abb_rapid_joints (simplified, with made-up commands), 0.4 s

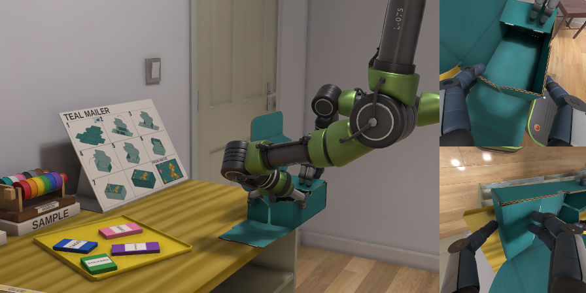R joints -12 -7 99 -21 -86 -82, 447 -139 74, 12 35 -93, -15 93 33, 51, tips 0 -34 145, 12 37 146, -12 33 147. L joints 2 0 75 53 -104 -3, 438 44 62, 31 -73 -61, -93 -35 -5, 102, tips 0 58 145, 12 -53 147, -12 -68 144. Torso joints 801. Base. Camera -249 1217 478, 59 -78 -20, -80 -60 1
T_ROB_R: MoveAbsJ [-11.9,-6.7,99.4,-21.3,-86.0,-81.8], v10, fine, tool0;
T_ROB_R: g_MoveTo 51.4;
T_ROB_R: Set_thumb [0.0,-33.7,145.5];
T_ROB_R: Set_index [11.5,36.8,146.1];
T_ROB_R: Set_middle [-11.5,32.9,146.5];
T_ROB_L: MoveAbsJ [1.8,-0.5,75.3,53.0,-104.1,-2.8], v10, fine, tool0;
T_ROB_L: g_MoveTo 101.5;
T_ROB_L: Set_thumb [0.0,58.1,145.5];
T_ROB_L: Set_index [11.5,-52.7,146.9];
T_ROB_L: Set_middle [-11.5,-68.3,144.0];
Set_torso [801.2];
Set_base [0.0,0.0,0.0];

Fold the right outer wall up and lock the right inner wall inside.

T_ROB_R: MoveAbsJ [-19.8,-3.8,91.7,-34.1,-89.6,-73.3], v150, fine, tool0;
T_ROB_R: g_MoveTo 42.1;
T_ROB_R: Set_thumb [0.0,-27.6,144.5];
T_ROB_R: Set_index [11.5,32.4,146.2];
T_ROB_R: Set_middle [-11.5,29.8,145.5];
T_ROB_L: MoveAbsJ [1.7,0.5,73.2,53.4,-104.9,-2.5], v30, fine, tool0;
T_ROB_L: g_MoveTo 88.5;
T_ROB_L: Set_thumb [0.0,56.4,146.5];
T_ROB_L: Set_index [11.5,-54.1,146.8];
T_ROB_L: Set_middle [-11.5,-55.4,147.0];
